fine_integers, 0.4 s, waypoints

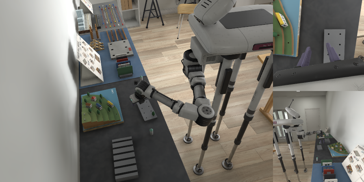R 620 71 107, 18 -39 -90, -91 -42 0, 46. Base. Camera 637 1021 1084, -2 -74 -68, -99 10 -8
62046,7064,10745,24057,-15360,5367,4628,0,0,0

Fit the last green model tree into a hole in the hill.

52002,13597,9054,21117,-18585,4634,4628,-16,2,0
